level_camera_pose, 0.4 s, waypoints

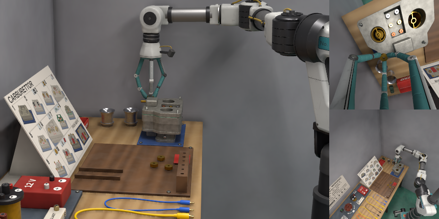R -43 523 1959, 0 100 0, -82 0 -57, 19, tips 0 -17 199, 13 8 199, -13 8 199. Base. Camera 644, 1 28 96, 100 -2 0
R489631740500600500418500443019t500500500i500500500m500500500 B500500500

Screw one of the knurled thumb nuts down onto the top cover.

R489630740500600500402500481020t500499500i501501500m500501500
